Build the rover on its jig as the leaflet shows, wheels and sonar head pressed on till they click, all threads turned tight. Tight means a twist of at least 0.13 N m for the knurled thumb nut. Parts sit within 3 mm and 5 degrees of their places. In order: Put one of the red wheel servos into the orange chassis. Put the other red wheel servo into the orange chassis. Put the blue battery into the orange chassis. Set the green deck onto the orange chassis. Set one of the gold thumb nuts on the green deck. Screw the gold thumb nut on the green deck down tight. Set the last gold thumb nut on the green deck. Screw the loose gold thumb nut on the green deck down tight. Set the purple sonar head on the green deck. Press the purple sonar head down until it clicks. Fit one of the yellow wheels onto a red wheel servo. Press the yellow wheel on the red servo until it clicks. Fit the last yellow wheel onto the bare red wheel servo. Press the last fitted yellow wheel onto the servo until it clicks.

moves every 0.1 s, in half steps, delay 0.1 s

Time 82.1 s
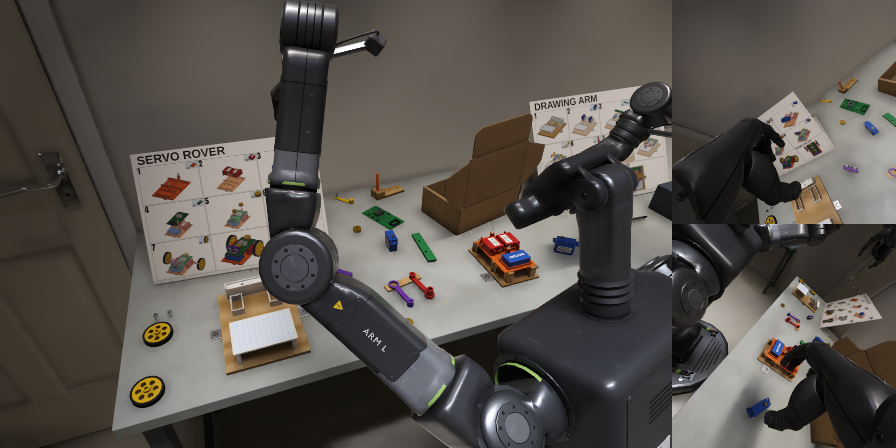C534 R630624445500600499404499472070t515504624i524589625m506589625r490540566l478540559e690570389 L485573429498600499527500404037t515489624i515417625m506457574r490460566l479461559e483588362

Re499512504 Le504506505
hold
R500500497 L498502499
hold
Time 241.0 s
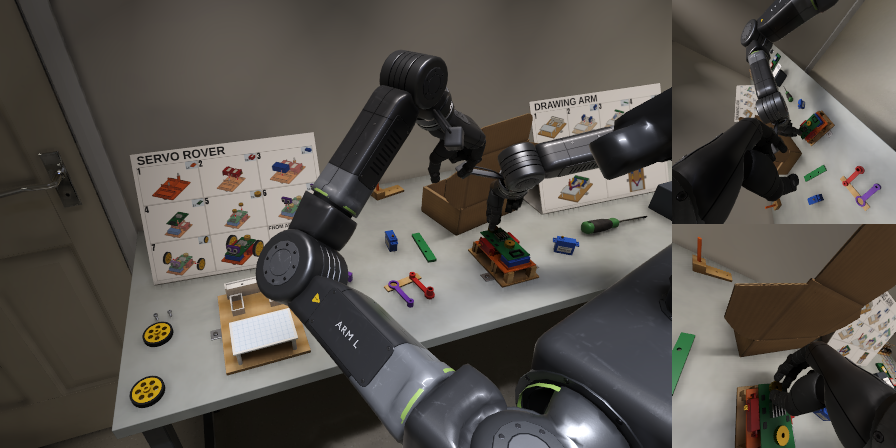C534 R587641456501600499509501600009t517534625i524558626m506557625r490540566l478539560e662578423 L547588419492595529404500472022t515479624i516428625m506456574r490460566l478461559e484590360

R498498499500386503500
R498496499502394501500
R498496499502404501500e552520464
R500496500500412503500
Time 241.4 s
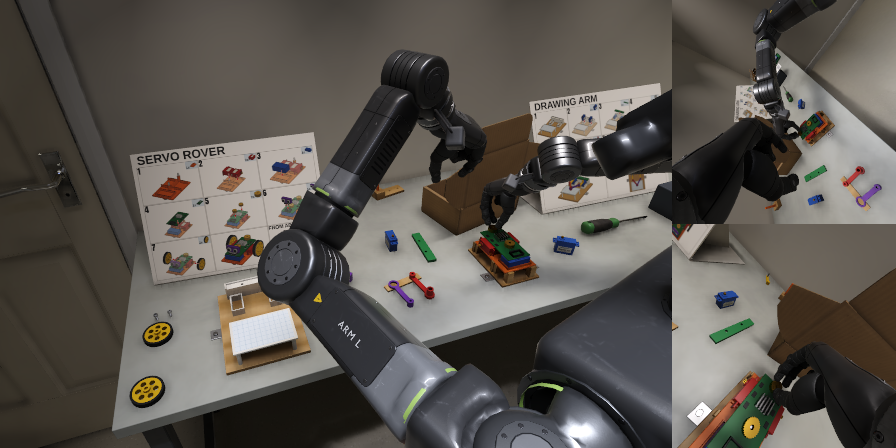C534 R587641456501600500439501580008t515535624i524558626m506557625r490540566l478539560e677584415 L546588419492595529404500472022t515479624i516428625m506456574r490460566l478461559e484590360

R500498500500414503500
R501498498499418502500
R500496500500418500500
R499496502502416501500
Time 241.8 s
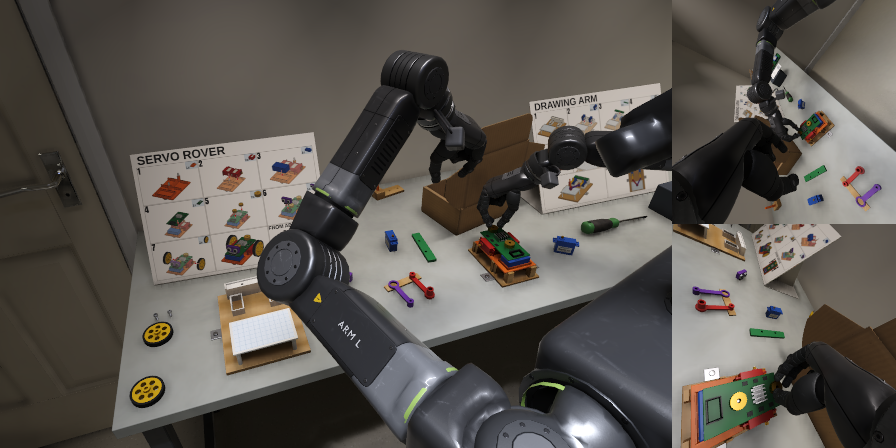C534 R587641456501600499406501533008t515535624i524558626m506557625r490540566l478539560e679586414 L546588419492595529404500472022t515479624i516428625m506456574r490460566l478461559e484590360

R498496499502414501500
R498496499499404502500e456526535
R500498497500392500500
R498510496499412502500
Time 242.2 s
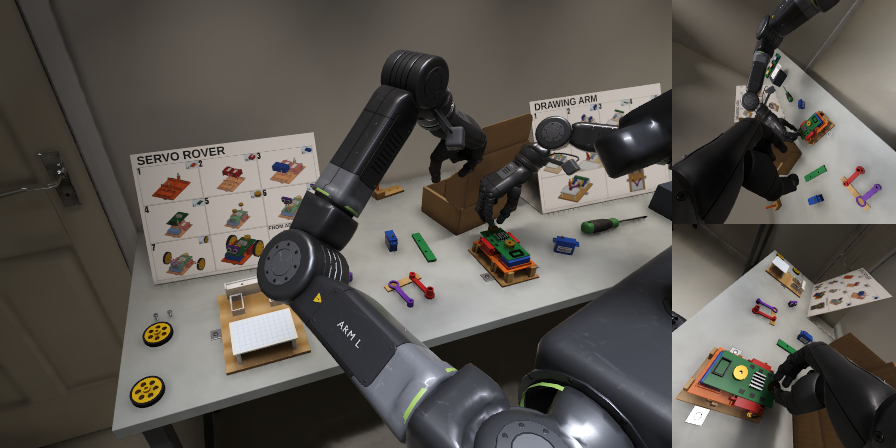C534 R588641456501600500405501467008t515535624i524558626m506557625r490540566l478539560e670589421 L546588419492595529404500472022t515479624i516428625m506456574r490460566l478461559e484590360

R497518498502456501500
R501522496500516500500
R504514495501572498500e553498467
R504512498500600497500t501501500m500502502e561494459
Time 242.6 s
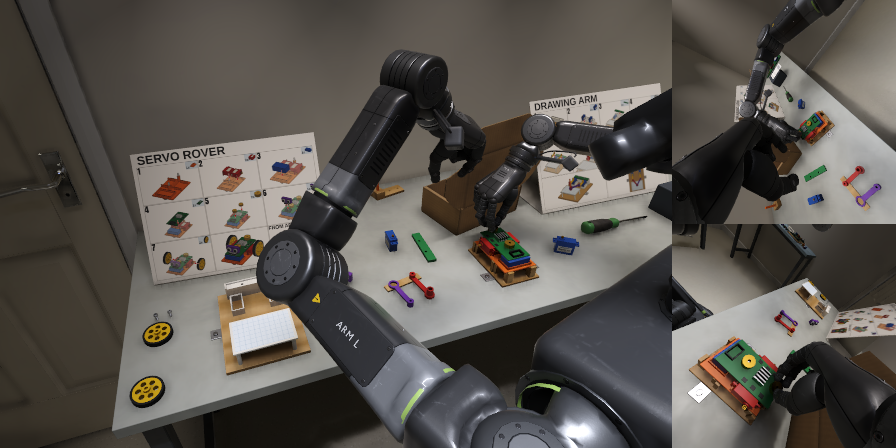C534 R587642456500600500405500469008t513535624i524558626m506557624r490540566l478539560e670590420 L546587418492595529404500472022t515479624i516428625m506456574r490460566l478461559e484590360

R504512498498600499500m500502502e556494459
R504514498500592500500
R504514498501586498500t502500500
R506514499500584497500t503500500m500501502
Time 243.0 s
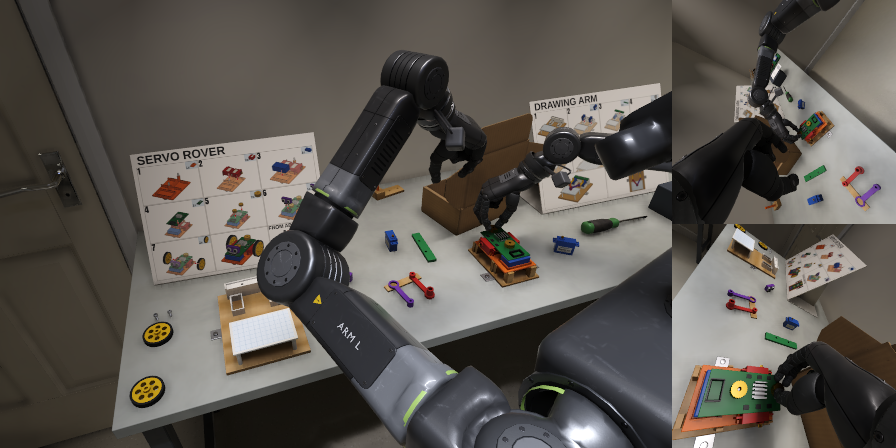C534 R587643456500600501406500533007t514537624i524558626m506559626r490540566l478539560e679589414 L546588418492595529404500472022t515479624i516428625m506456574r490460566l478461559e484590360

R501512498498584499500
R501512496500586500500e492490507
R498510493502590501500t503497502i499499500m500498500e481486516
R498510493500594500500t504496502m500497500e460488530
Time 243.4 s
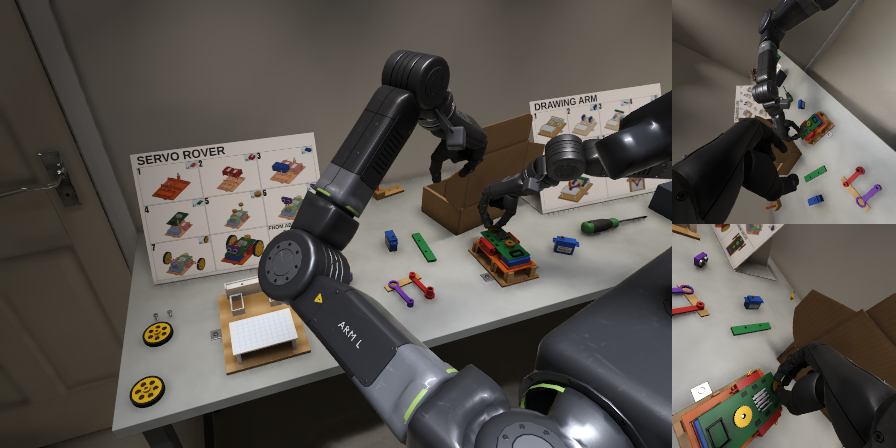C534 R587643456500600500440500580006t513539623i524558626m507561627r490540566l478539560e678587415 L547588419492595529404500472022t515479624i516428625m506456574r490460566l478461559e484590360

R496510495500606500500t505495502m500496499e439486544
R496512495500614500500t506494502e415482553
R496510495500618500500t507493502m499497498e401488555
R495510494500620500500t508493502m499497498e389490551
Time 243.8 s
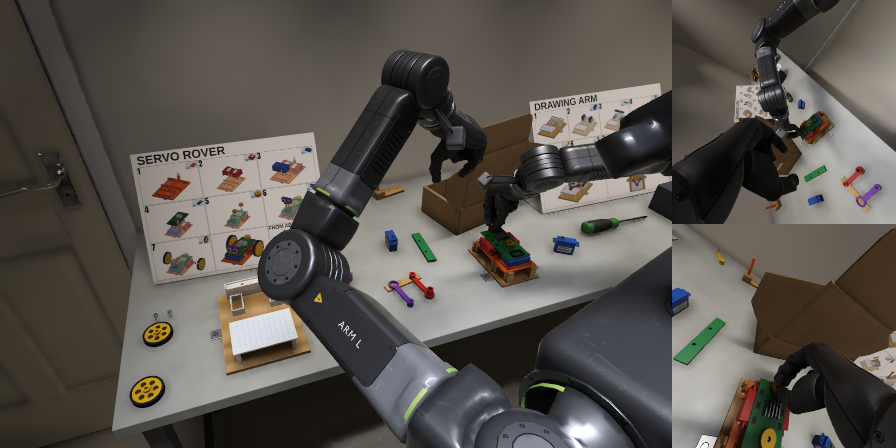C534 R587643456500600499512501599005t512539623i523557625m507559626r490540566l478539560e662584424 L547587419492595529404500472022t515479624i516428625m506456574r490460566l478461559e484590360

R495510494501620498500t508493502e389498544
R495510494501608498500t509492502m500497498e400482530
R496510495501566498500t508492502e441488515
Ri500501500e474492505
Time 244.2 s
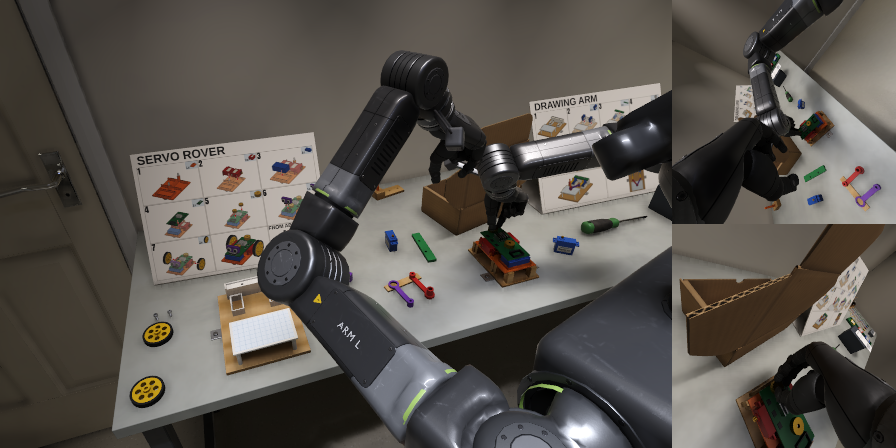C534 R587643456500600500573500569009t518535624i523557625m506560626r490540566l478539560e645581430 L546587419492595529404500472022t515479624i516428625m506456574r490460566l478461559e484590360

Rt504494502m500495498
Rt498500501i501501500
Rt495503499i501503500m500497499
Rt494499498i500509500m500502499
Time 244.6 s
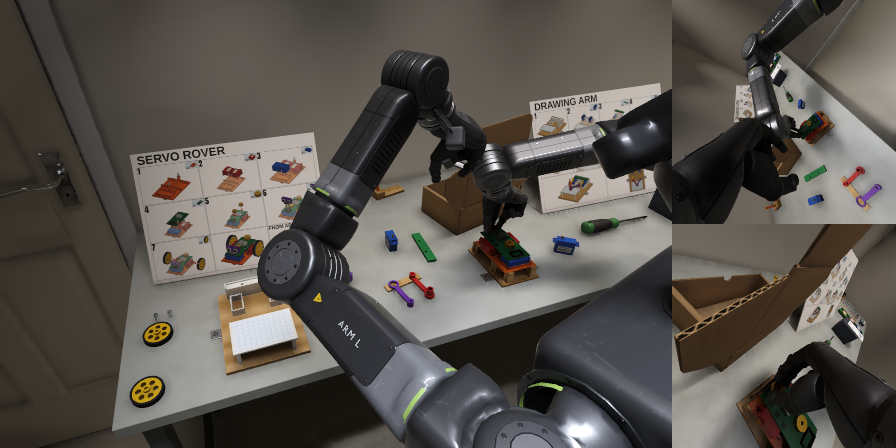C534 R587643456501600500574500568013t519531626i524557625m506559625r490540566l478539560e644581430 L546588419492595529404500472022t515479624i516428625m506456574r490460566l478461559e484590360

Ri500510500m500503499
Rt496498499i500508500m500503500
Ri500501500m500502500
R498488499t499500500i500498500m500501500
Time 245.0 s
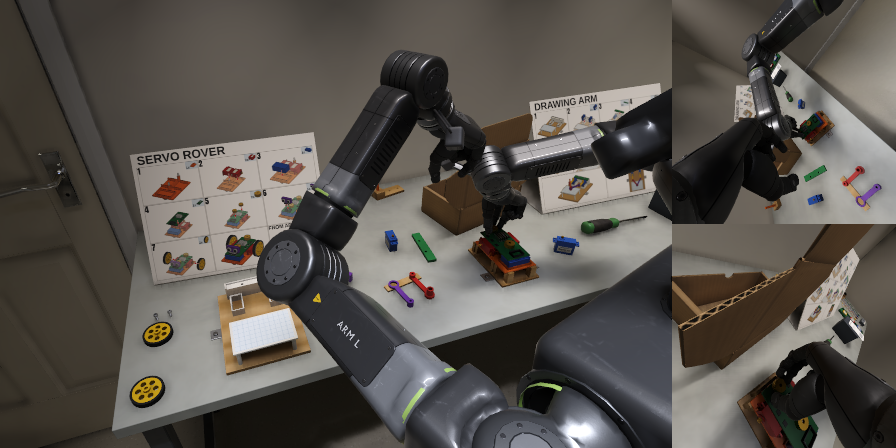C534 R587644456501600499574500568022t514529624i524567625m506563625r490540566l478539560e644581430 L546588419492595529404500472022t515479624i516428625m506456574r490460566l478461559e484590360

R500472497t501498500i500499500m500503500e501474496
R500458497t501493500i500506500m500509500e498454493
R498450496t501493500m500508501e498448489
R500460497e497460490
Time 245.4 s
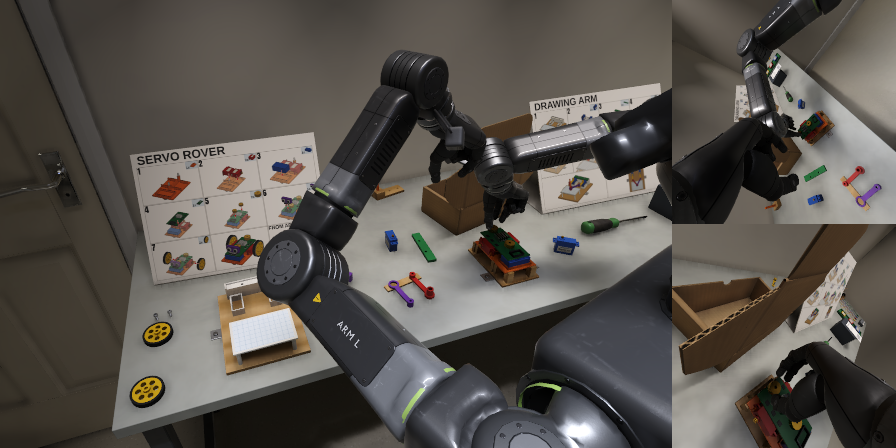C534 R586637456500600500574500568032t515524624i524570625m506571625r490540566l478539560e644574429 L546587419492595529404500472022t515479624i516428625m506456574r490460566l478461559e484590360

R500480497e495484496
Rt500499500
hold
hold
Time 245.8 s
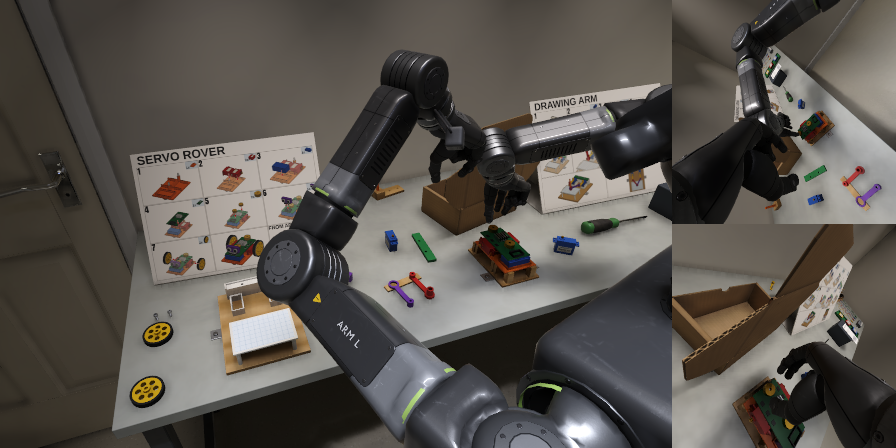C534 R587635456500600500574500568036t515522624i524572625m506572625r490540566l478539560e644571428 L546588419492595529404500472022t515479624i516428625m506456574r490460566l478461559e484590360

hold
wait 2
R509488502 L494504498500492500500t500504500i499495500
R519478504 L488512499500482500500t500510500i499490500
R538462509 L481524498500466500500t500511500i500489500
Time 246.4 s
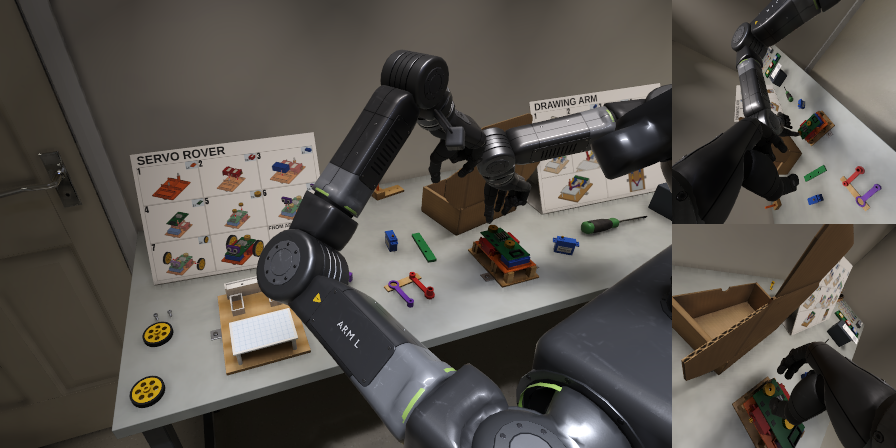C534 R588634456500600500574500568036t515522624i524572625m506572625r490540566l478539560e646571428 L546588419491595529405500468025t515481624i515425625m506456574r490460566l478461559e483591359

R554452511 L476534499502454501500
R575448517 L467540500502442501500
R589456522e580504468 L463542502502436501500
R601474526e583512463 L462544504502432501500
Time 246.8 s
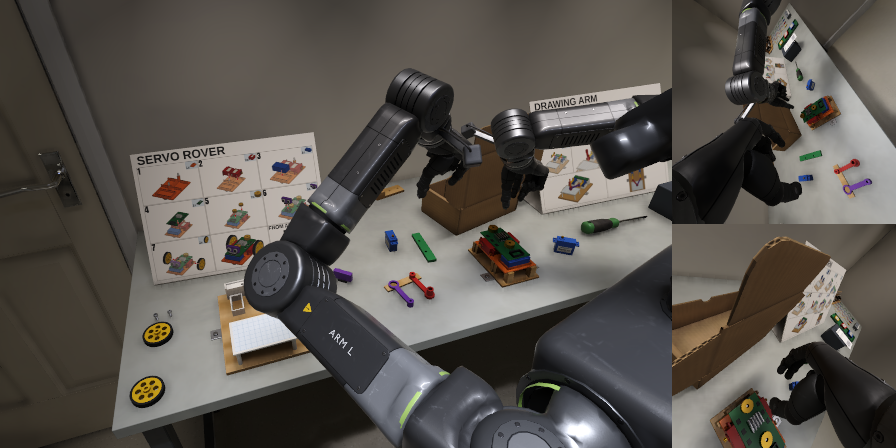C534 R600625460500600500574500568036t515522624i524572625m506572625r490540566l478539560e660571423 L540596419481595524421500438039t515490624i515416625m506456574r490460566l478461559e478593356

R604492528 L461544505502430501500
R602514527 L461544505502430501500
R596530525 L461544505502432501500
R582542522 L459544504500432500500e504496505
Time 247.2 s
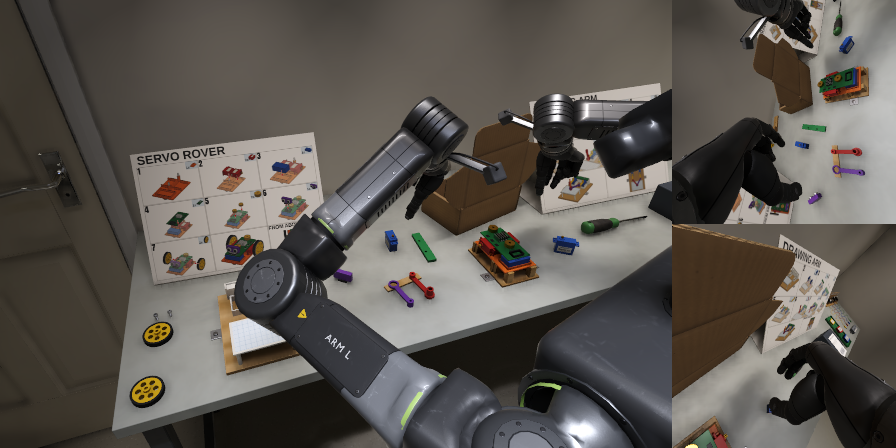C534 R621625466500600500574500568036t515522624i524572625m506572625r490540566l478539560e676578415 L531605420471595513460500409039t515491624i515416625m506456574r490460566l478461559e477595354

R567546518e543534473 L459542504500430500500e504480505
R544538511e527522481 L458542506502430501500e505460504
R528524506e518512486 L458542506500430503500e509446504
R513512500 L458544506499432502500e517440508
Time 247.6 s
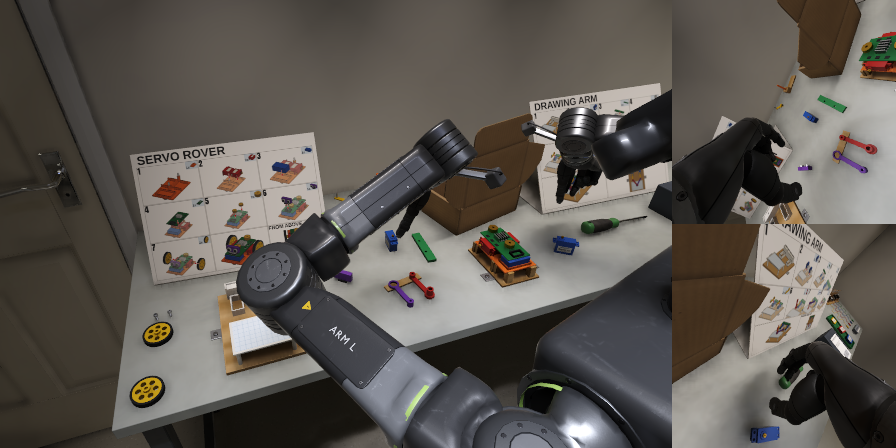C534 R633634470500600500574500568036t515522624i524572625m506572625r490540566l478539560e682583410 L523615421468595498507500400039t515491624i515416625m506456574r490460566l478461559e477588355

L458542506500432500500e523448512
R500498497 L458542506502432501500e526464515
L457544507500432500500e530496523
L457544517499436502500
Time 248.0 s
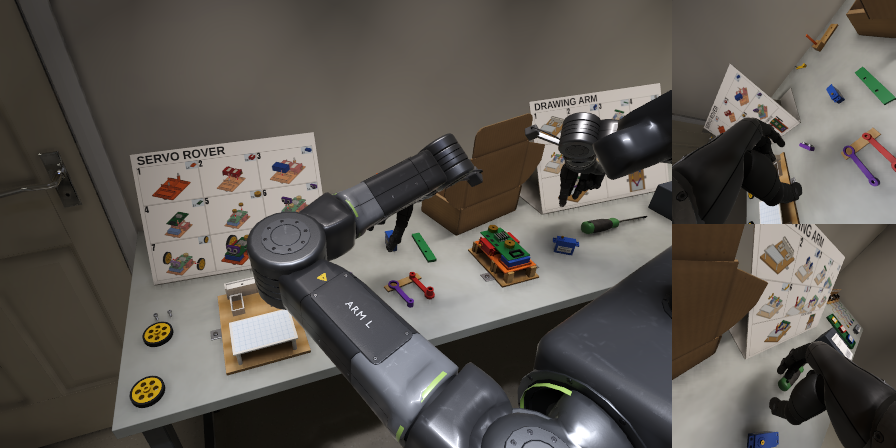C534 R635635470500600500574500568036t515522624i524572625m506572625r490540566l478539560e682583410 L515624423472594483553500415039t515491624i515416625m506456574r490460566l478461559e482581358

L455550529499442502500
L455552549500452503500
L457556563502462501500
L465554566500472500500
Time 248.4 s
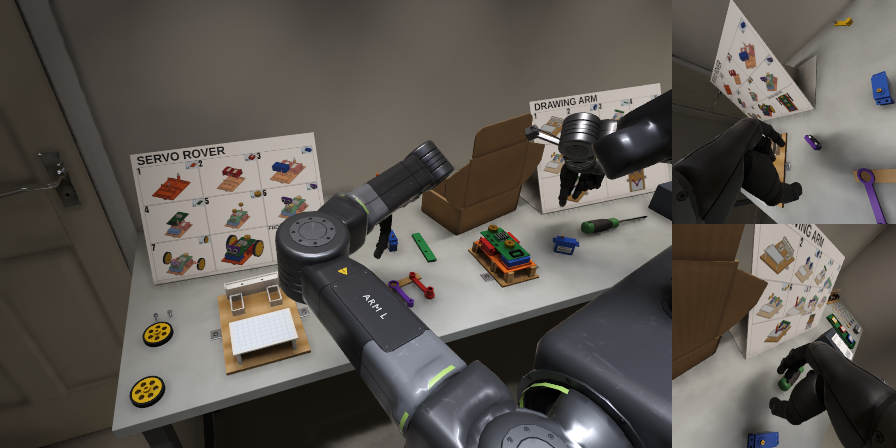C534 R635635470500600500574500568036t515522624i524572625m506572625r490540566l478539560e682583410 L506635430480594472581500442039t515491624i515416625m506456574r490460566l478461559e491588365

L470548560500480500500
L480538543502488501500
L488528523
L494516508503500500500
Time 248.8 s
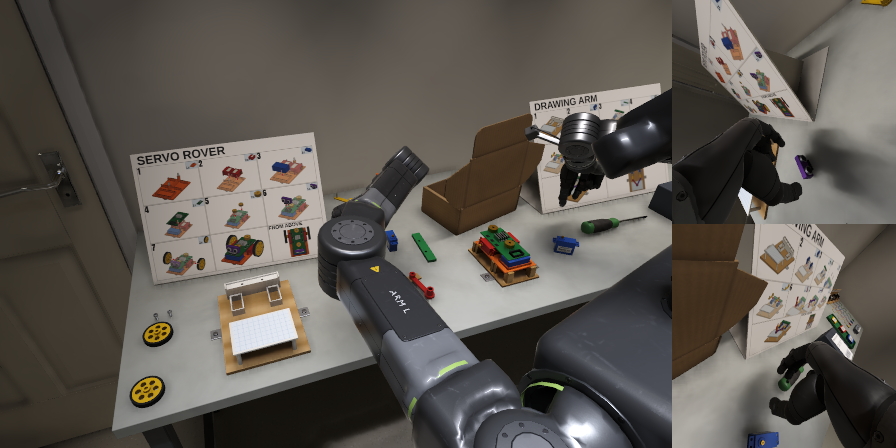C534 R635636470500600500574500568036t515522624i524572625m506572625r490540566l478539560e683583410 L501644441484594469589500454039t515491624i515416625m506456574r490460566l478461559e502594370

L497510500
hold
hold
hold
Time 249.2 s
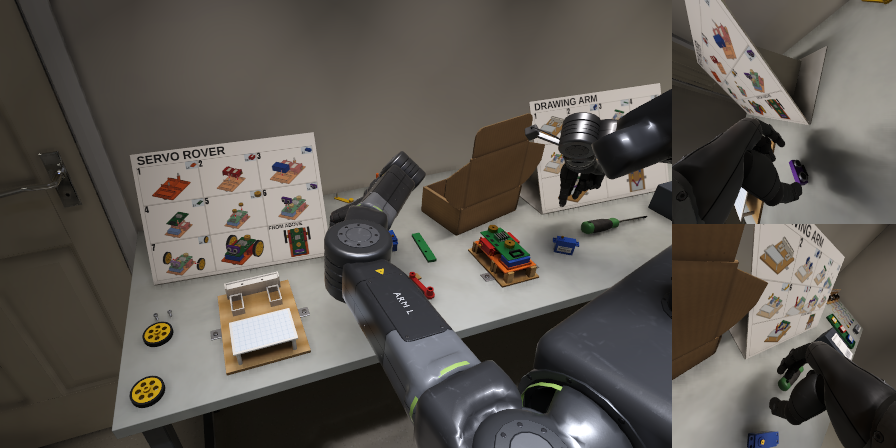C534 R635635470500600500574500568036t515522624i524572625m506572625r490540566l478539560e682583410 L500646442484594470589500454039t515491624i515416625m506456574r490460566l478461559e502595370

hold
hold
L500498497
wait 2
L499504492
L495512484500498500500
L490524477e482508494
L486532472500496500500
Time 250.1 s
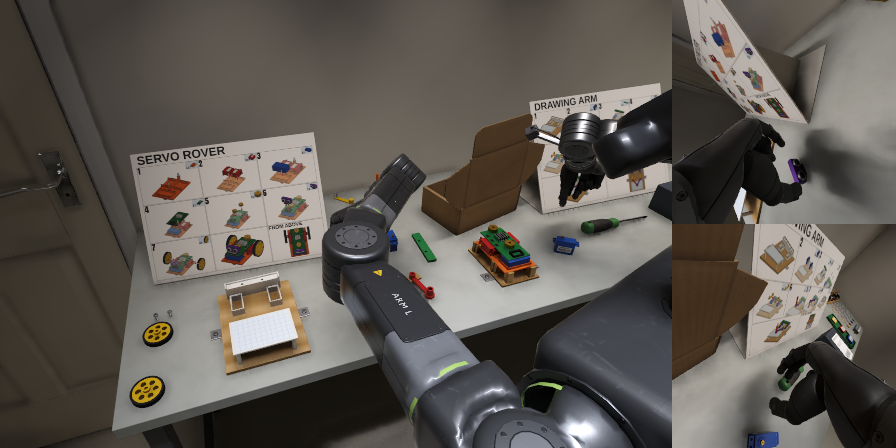C534 R635635470500600500574500568036t515522624i524572625m506572625r490540566l478539560e682583410 L500648440484594470589500454039t515491624i515416625m506456574r490460566l478461559e499596369

L488534473
L491532478
L495522486
L496512492
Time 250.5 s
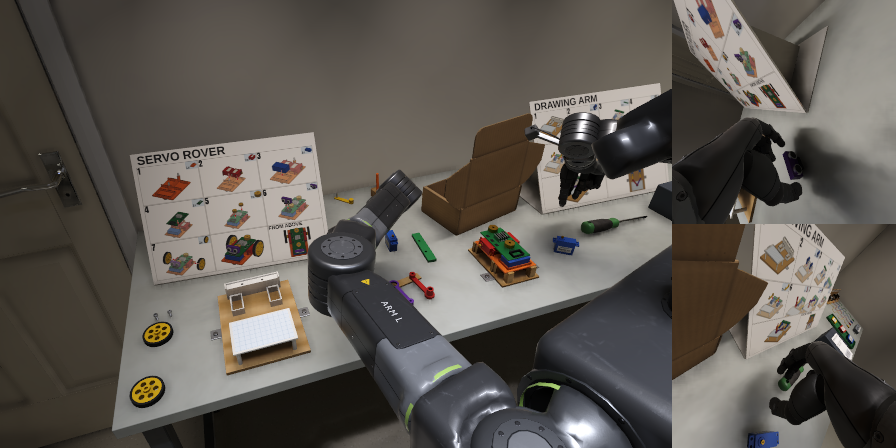C534 R634635470500600500574500568036t515522624i524572625m506572625r490540566l478539560e682583410 L498655436485594470589500455039t515491624i515416625m506456574r490460566l478461559e495599367

L499504494
hold
L500498497
Lt500496500i500503500
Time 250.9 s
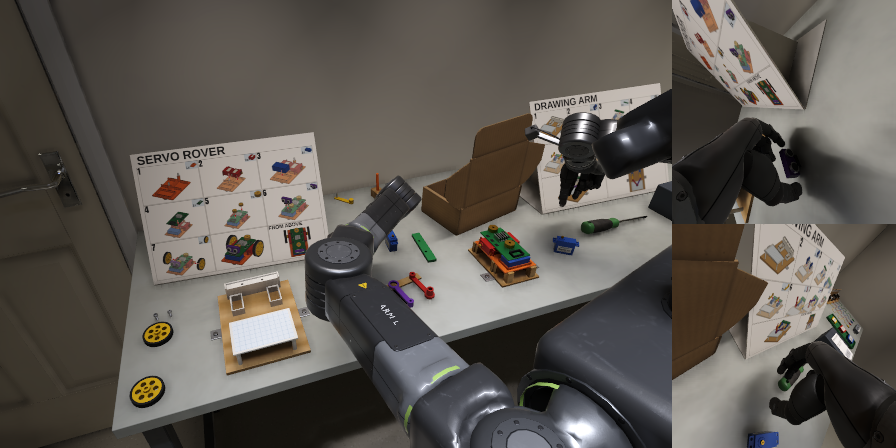C534 R635635470500600500574500568036t515522624i524572625m506572625r490540566l478539560e683583410 L497657435485594470589500455039t515491624i515416625m506456574r490460566l478461559e495600366

Lt500494500i500506500
hold
Lt500496500i500505500
Lt500497500i500505500
Lt500497500
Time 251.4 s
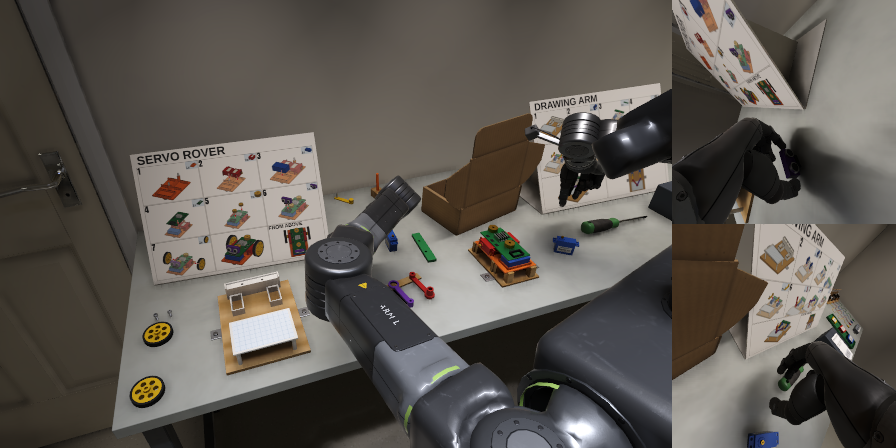C534 R635635470500600500574500568036t515522624i524572625m506572625r490540566l478539560e682583410 L497657435485594470589500455030t515484624i515423625m506456574r490460566l478461559e495600366

Lt500496500i499504500
Lt500496500i499504500
Li500504500
Lt501487497i502513497m500500498r500500498l501500498
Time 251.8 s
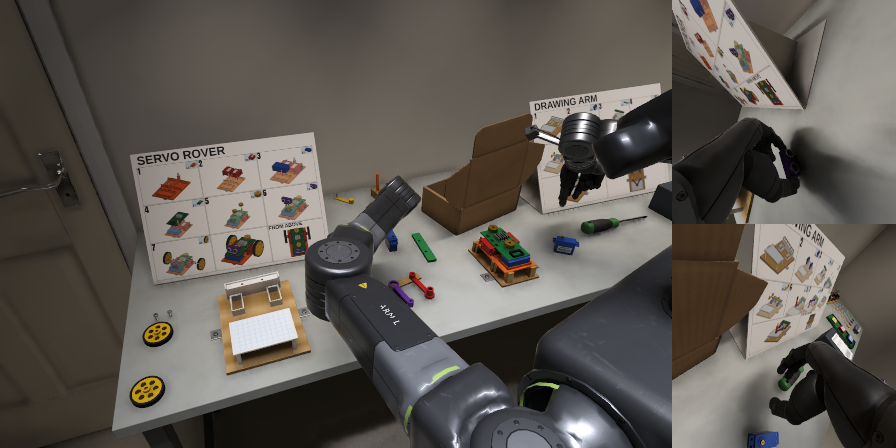C534 R635635470500600500574500568036t515522624i524572625m506572625r490540566l478539560e682583410 L497657435485594470589500455026t515482625i514426625m506456574r490460566l478461559e495600366

Lt502477495i504522494m500500497r500500497
Lt502475494i503524493m500500497l501499497
Lt502474493i503525493m500500497r500500497
Lm500500497r500500497l501499498
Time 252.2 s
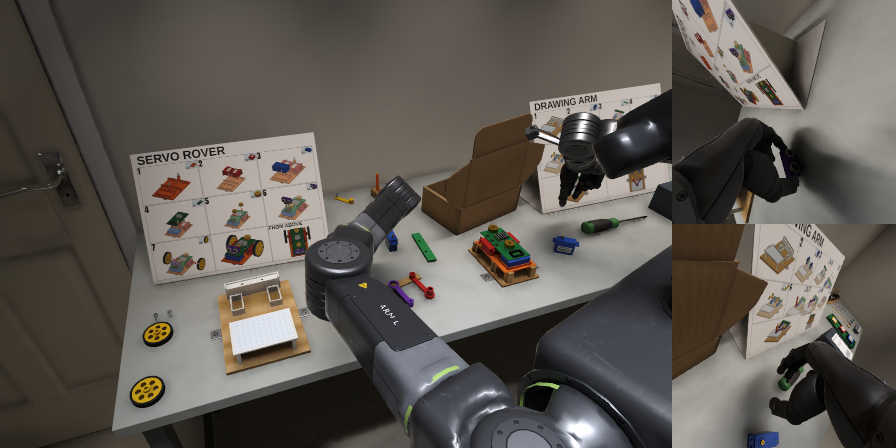C534 R635635470500600500574500568036t515522624i524572625m506572625r490540566l478539560e682583410 L497657435485594470589500455024t515481624i515428625m506456571r490460563l479460557e495600366

Lm500500497r500500497l500500498
Lm500500497r500500497l500500498
hold
Lm500500497r500499497l500499498
L500494497
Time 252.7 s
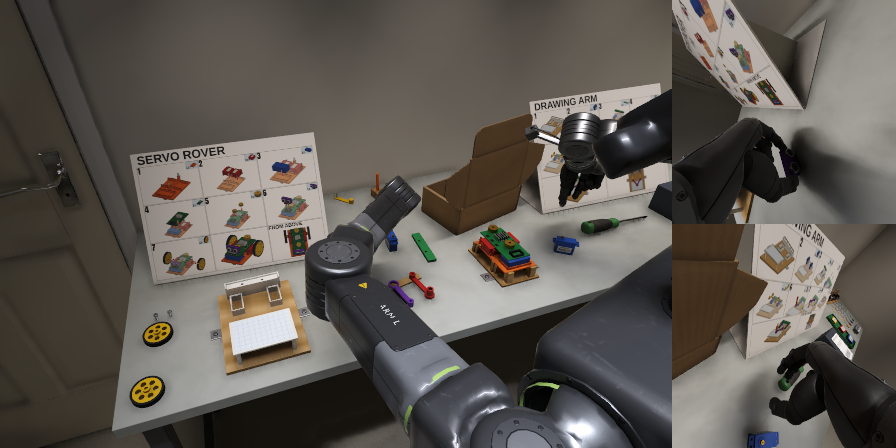C534 R635635470500600500574500568036t515522624i524572625m506572625r490540566l478539560e682583410 L497657435485594470589500455023t515480624i516427625m506456566r490460559l479460554e495600366

L500486497
L504472498500504500500t502475494m500499498r500499499l500499498
L511454496500508500500
L528434496500520500500
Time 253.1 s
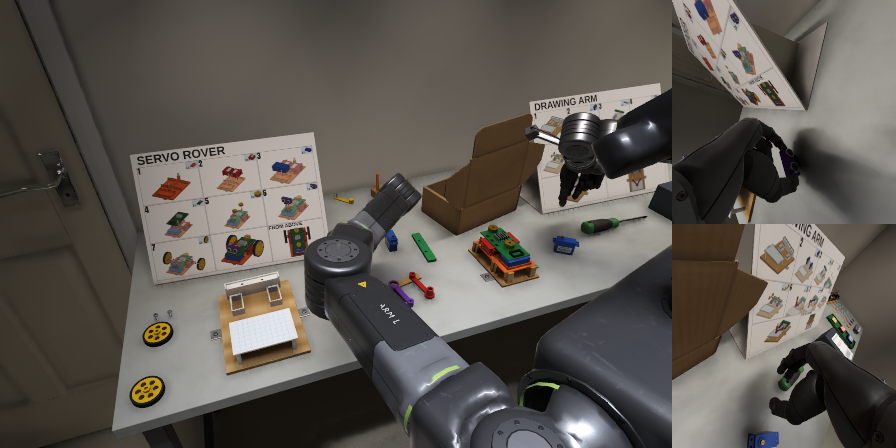C534 R635635470500600500574500568036t515522624i524572625m506572625r490540566l478539560e682583410 L498653436484594470589500454024t515480624i516427625m506456564r490459557l478458551e494597366

L548420496500534500500r500499499e492450497
L569414495500548500500e494444495
L583414493500558500500e495444494
L593422493500566500500
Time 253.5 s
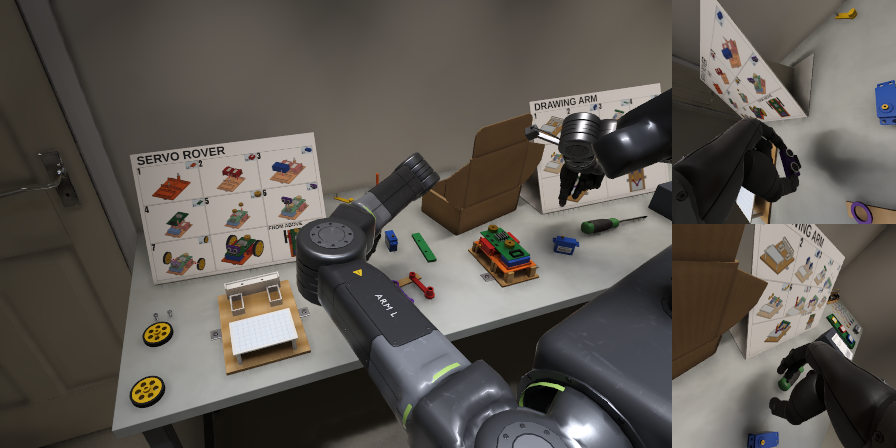C534 R635635470500600500574500568036t515522624i524572625m506572625r490540566l478539560e683583410 L509638435477594475574500432024t515480624i516427625m506455563r490458556l478458551e492587365

L596434492500568500500
L596454492498568499500
L596474492498570499500
L596488492500570500500
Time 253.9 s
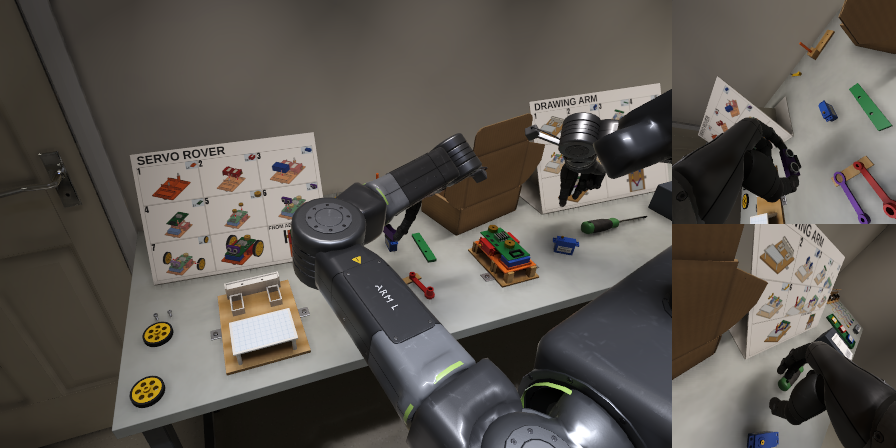C534 R635635470500600500574500568036t515522624i524572625m506572625r490540566l478539560e682583410 L528626435467594488534500406024t515480624i516427625m506455563r490458556l478458551e492581364

L596494492501570498500e508496503
L596498492500570497500
L594498491501570498500
L596500490500570500500
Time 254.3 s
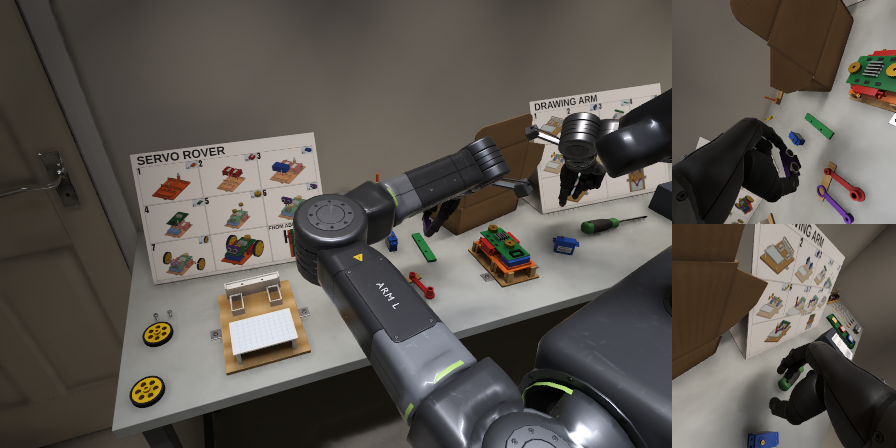C534 R635635470500600500574500568036t515522624i524572625m506572625r490540566l478539560e682583410 L548625435466594505485500401024t515480624i516427625m506455563r490458556l478458551e493582365

L594500491500570500500
L593504493500570497500e519514512
L595508494500570497500e524496511
L592514494501570498500e530498513
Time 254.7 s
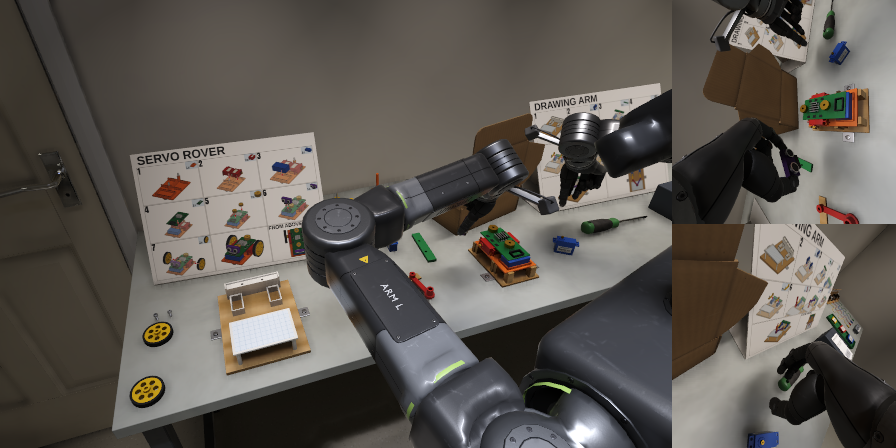C534 R635636470500600500574500568036t515522624i524572625m506572625r490540566l478539560e682583410 L568626434473594521439500421024t515480624i516427625m506455563r490458556l478458551e497583367

L592518494500570500500
L585526494498566499500
L572526494500556497500
L552524497501542498500
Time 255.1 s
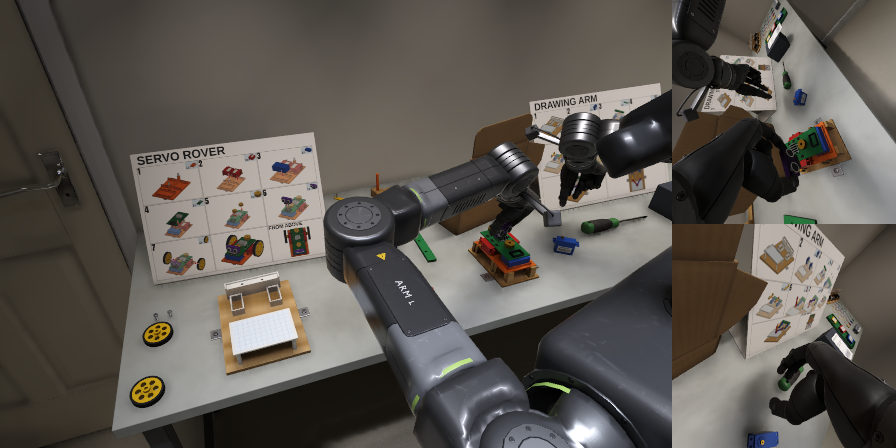C534 R635635470500600500574500568036t515522624i524572625m506572625r490540566l478539560e682583410 L587631434485594530410499457024t515480624i516427625m506455563r490458556l478458551e505589371

L534522495501526498500
L515516496500514500500
L502512497
L500506497
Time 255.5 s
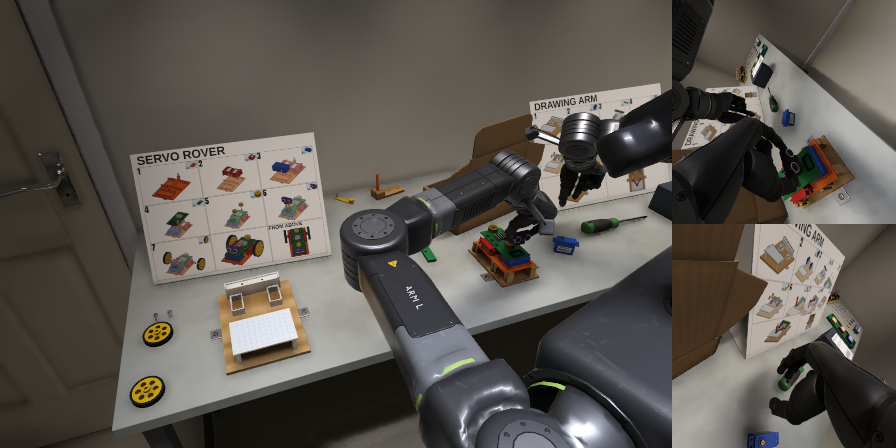C534 R635635470500600500574500568036t515522624i524572625m506572625r490540566l478539560e682583410 L593635434491594533404500474024t515480624i516427625m506455563r490458556l478458551e508593372

hold
hold
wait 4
Lt504474493r499499500
hold
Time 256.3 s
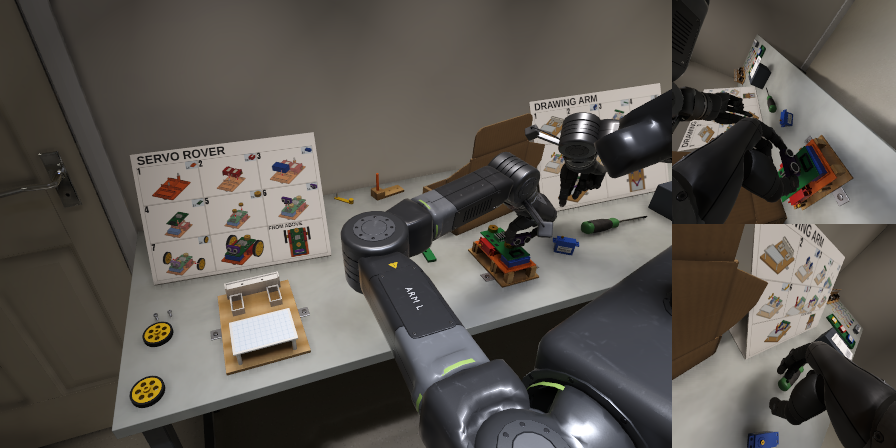C534 R635635470500600500574500568036t515522624i524572625m506572625r490540566l478539560e682583410 L593636434491594532404500474024t515480624i516427625m506455563r490458556l478458551e508593372

hold
L498498499497500500500
L498500499493500502500
L502504501486500505500t501475493
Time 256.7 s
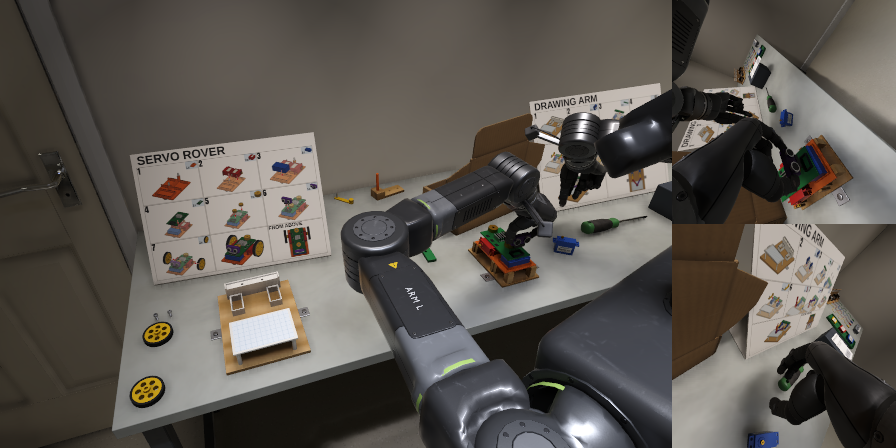C534 R635635470500600500574500568036t515522624i524572625m506572625r490540566l478539560e682583410 L593636434491595531404499474024t516480624i516427625m506455563r489457556l478458551e509593372

L502506504481500506500
L501506506476498505500
L500504503476498505500
L502504501482500504500
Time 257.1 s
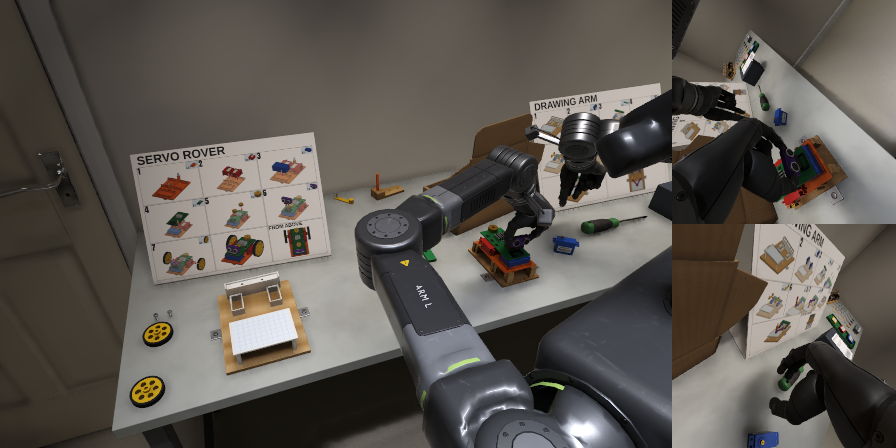C534 R635635470500600500574500568036t515522624i524572625m506572625r490540566l478539560e682583410 L593638435487598517404492474024t515480624i516427625m506455563r489457556l478458551e516593374

L500502500489500504500
L500504497
L500506497499500502500
L500508497
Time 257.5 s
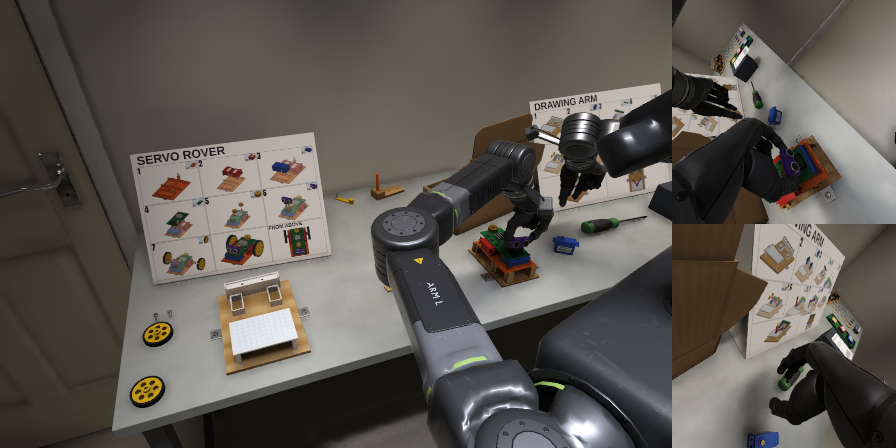C534 R635635470500600500574500568036t515522624i524572625m506572625r490540566l478539560e682583410 L594639435485598510404488474024t515480624i516427625m506455563r489457556l478458551e520594374

L498506499
L498504499
L500502500
L502500501
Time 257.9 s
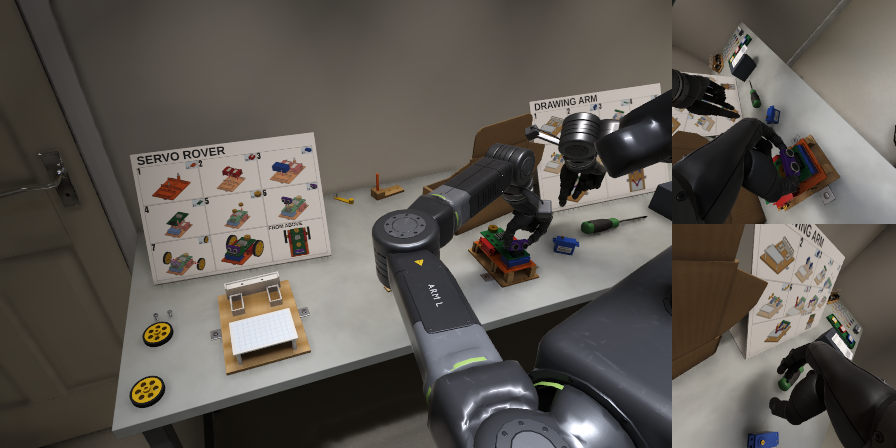C534 R635635470500600500574500568036t515522624i524572625m506572625r490540566l478539560e682583410 L593641435485598510404487475024t515480624i516427625m506455563r489457556l478458551e520595374

L503498502
L502498504
L502498501504500498500
L499500494519500494500e468496496
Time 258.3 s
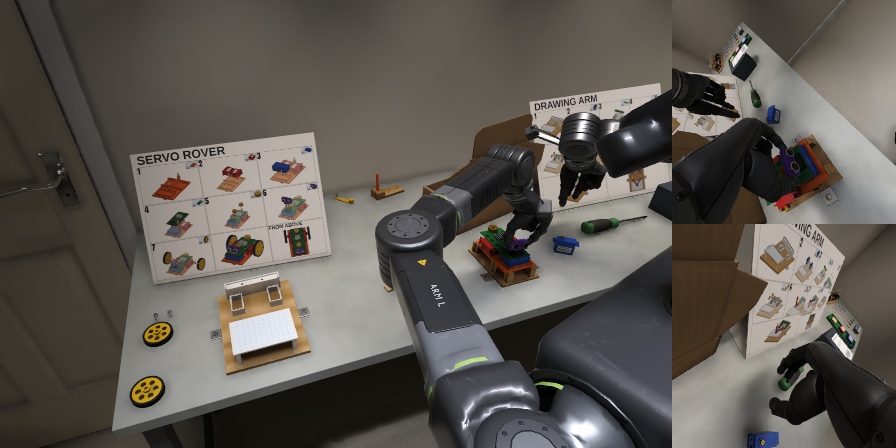C534 R635635470500600500574500568036t515522624i524572625m506572625r490540566l478539560e682583410 L594641436485598510404487475024t515480624i516428625m506455563r489457556l478458551e521595374

L495502486538500493500
L494504481549500495500
L497504478552502497500
L500506480544502501500e464512491
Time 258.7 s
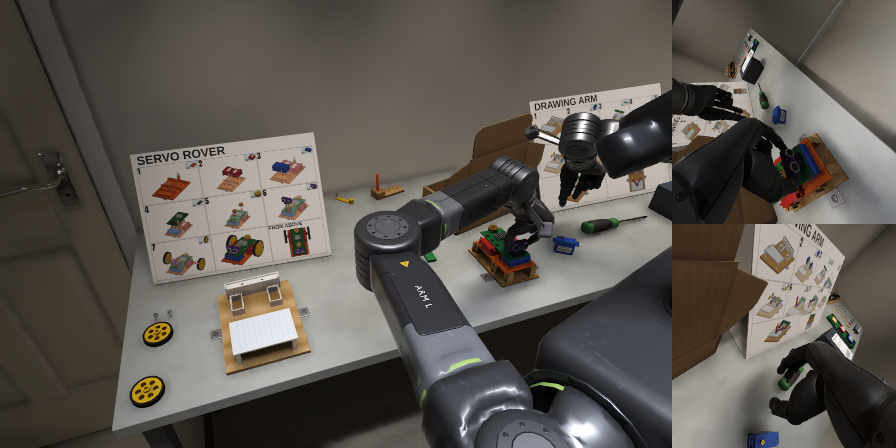C534 R634635470500600500574500568036t515522624i524572625m506572625r490540566l478539560e682583410 L594642435488593535404498473024t515481624i516428625m506455563r489457556l478458551e508593372

L501504486530502503500
L499500494503500500500
L497496500479500494500
L495496504470500493500
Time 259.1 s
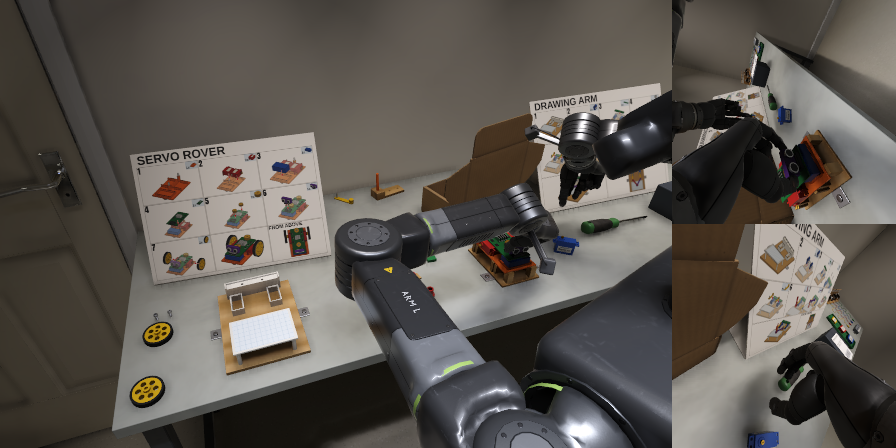C534 R635635470500600500574500568036t515522624i524572625m506572625r490540566l478539560e682583410 L594642433488587548404501473024t514481624i516428625m506455563r489457556l478458551e506595371

L496496502476500492500
L497496500488500496500
L498498499496500499500
hold
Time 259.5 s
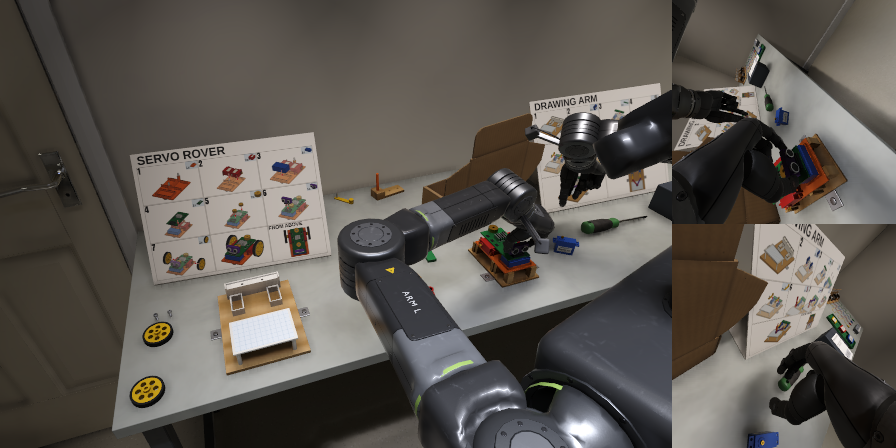C534 R635635470500600500574500568036t515522624i524572625m506572625r490540566l478539560e682583410 L594642434492593535404502473024t515480624i516428625m506455563r489457556l478458551e507596372

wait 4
L497498498
hold
hold
Lt502481496i502519495
Lt501493499i501507499
Lt500501500i500499500
Li500499500
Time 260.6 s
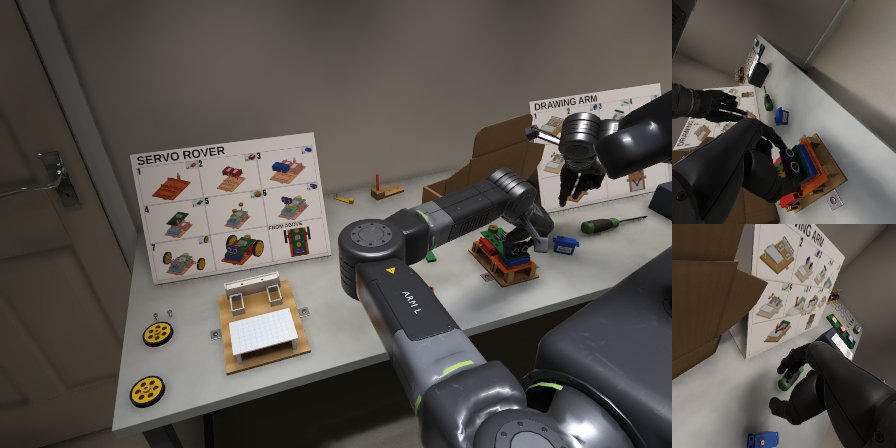C534 R635635470500600500574500568036t515522624i524572625m506572625r490540566l478539560e682583410 L593642434492593535404502473026t515481624i516426625m506455563r489457556l478458551e507596372

Lt500502500i500499500
Lt500503500i500499500
Lt500506500i500496500m500500502r500501501l500501501
Lt500506500i500493500m500501506r500500503
Lt500504500i500495500r500502506l500501504
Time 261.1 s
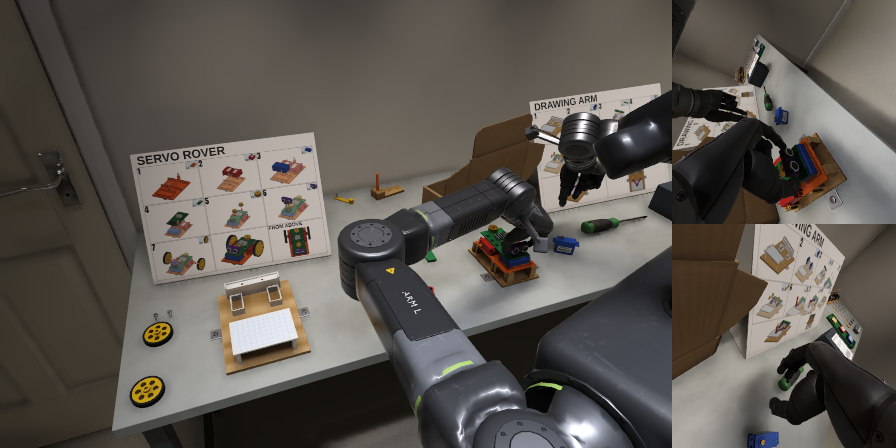C534 R635635470500600500574500568036t515522624i524572625m506572625r490540566l478539560e682583410 L593642434492593535404501473032t515486624i516422625m506455564r490458557l478459551e507596372

Lt500501500m500500506r500501503l501503505
L501496496i499500500m500500506r501503504l501501506
L500486493r501502504
L501474488t500502500i500499500l500499503
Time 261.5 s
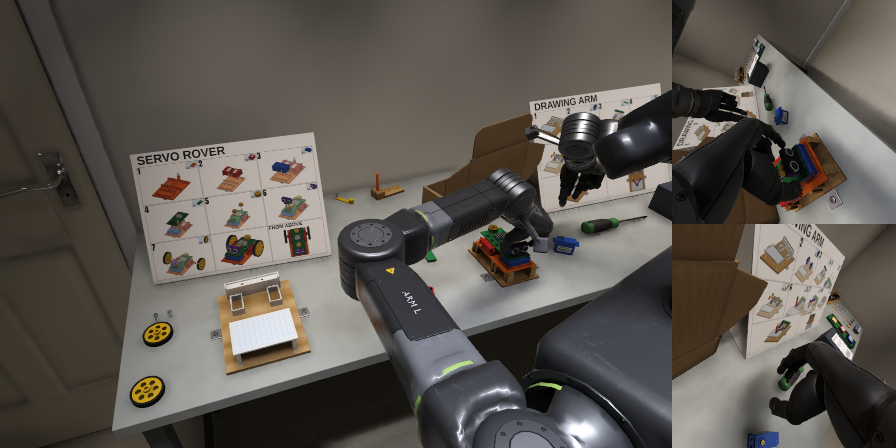C534 R635635470500600500574500568036t515522624i524572625m506572625r490540566l478539560e682583410 L593642434492593535404501473036t515488624i515418625m506456573r490460562l478461557e507596372

L501462488r500500502
L502458491r499499502l501501501
L501470496i500499500
L500486497
